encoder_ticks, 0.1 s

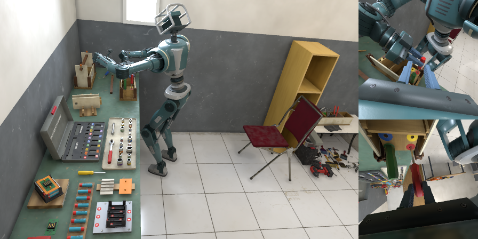R joints 63 -4 -73 79 -66 78 111, 273 200 201, -70 51 -50, -59 -81 -1, 22. L joints 90 75 -91 101 149 -95 -95, 330 259 277, -47 -73 -50, -84 54 0, 31. Torso joints 416. Base. Camera -745 1898 1143, 26 -79 -56, -92 -39 11
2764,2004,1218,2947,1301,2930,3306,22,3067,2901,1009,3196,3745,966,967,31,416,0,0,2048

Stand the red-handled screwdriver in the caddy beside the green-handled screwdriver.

2735,2006,1197,2924,1287,2921,3267,0,3067,2901,1009,3196,3745,966,967,31,416,0,0,2048
